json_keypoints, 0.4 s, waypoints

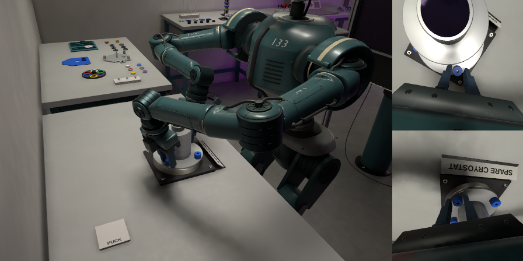R 346 -57 54, 28 10 -96, -34 94 0, 28. L 443 40 54, -27 -10 -96, -35 94 0, 28. Base. Camera 676 739 593, -36 -78 -51, -91 40 2
{"right": {"points": [312.7, -68.6, 169.0, 354.1, -79.3, 54.4, 337.6, -34.2, 54.3]}, "left": {"points": [475.1, 51.6, 169.3, 434.7, 62.6, 54.3, 451.4, 17.6, 54.1]}, "base": [0.0, 0.0, 0.000]}

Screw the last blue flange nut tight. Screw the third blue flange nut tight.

{"right": {"points": [335.4, -91.7, 169.4, 369.8, -66.6, 54.7, 324.5, -50.9, 54.6]}, "left": {"points": [452.0, 73.9, 169.4, 418.0, 49.8, 54.4, 463.4, 34.1, 54.3]}}
